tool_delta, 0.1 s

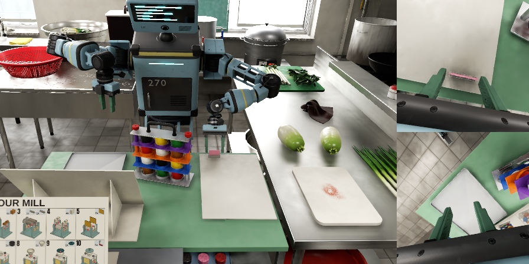R -374 616 1341, -1 100 0, 88 1 -48, 42. L 100 842 1380, 2 87 -49, -100 0 -3, 64. Base. Camera 1733, 1 47 88, 100 -3 0

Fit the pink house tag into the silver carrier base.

R500500500 L499500501500500500500 B500500500
